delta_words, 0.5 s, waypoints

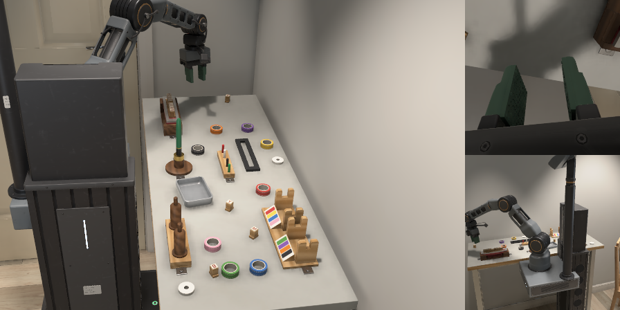R -93 772 1785, 6 99 -10, -85 -1 -53, 38. Base. Camera 1729, 2 52 85, 100 -5 0

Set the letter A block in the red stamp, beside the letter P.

R right 86 down 14 away 36 tipaway 3 ccw 29 tipleft 3 B500500500
